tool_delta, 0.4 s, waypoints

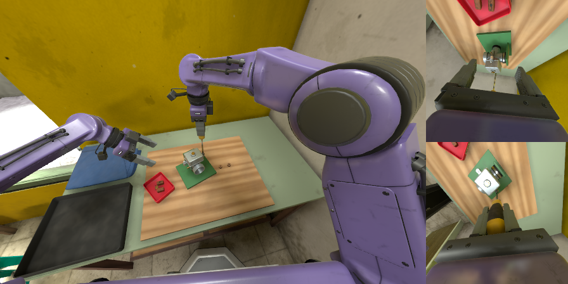R -45 367 401, 0 100 0, 0 0 100, 30. L -240 442 343, 63 77 13, -21 0 98, 85. Base. Camera 641, 0 74 67, 100 0 0

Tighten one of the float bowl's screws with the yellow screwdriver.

R500500496501500474470 L500501500 B500500499
